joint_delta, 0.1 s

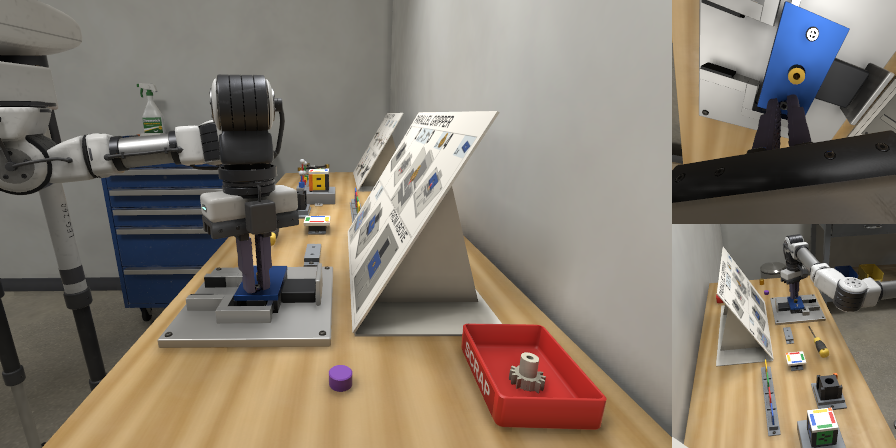R joints -30 93 80 95 86 100 162, 746 -157 853, 0 -1 -100, 74 67 -1, 10. Torso joints 505. Base. Camera 937 -595 1065, -18 94 -28, 98 18 -1

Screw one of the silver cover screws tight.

R500500500500500500500515 B500500500
